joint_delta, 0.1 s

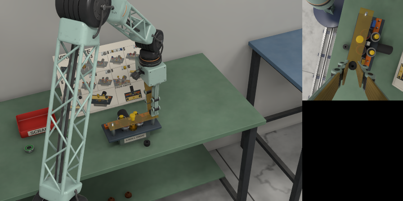R joints 48 21 115 0 45 -146, 452 -475 149, 0 0 -100, 99 12 0, 26. Torso joints 9. Base. Camera -893 1 1298, 75 -26 -61, -36 -93 -4

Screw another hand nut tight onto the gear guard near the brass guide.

R500500500500500710474 B500500500
